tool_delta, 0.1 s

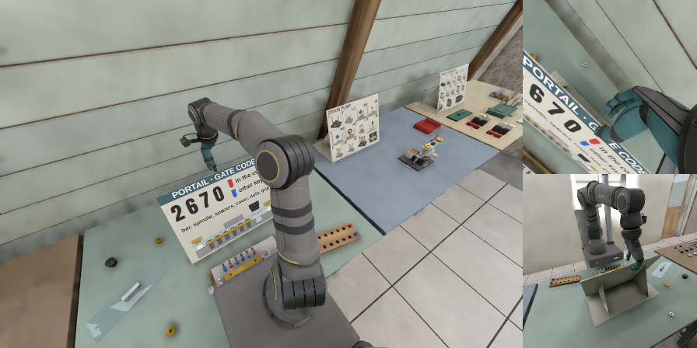R -174 479 472, 27 87 -42, -47 50 73, 26, tips 13 20 105, 20 59 105, 6 58 105. Base. Camera 762, 0 74 68, 100 0 0

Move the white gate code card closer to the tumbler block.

R500501530500500500499t500500500i500500500m500500500
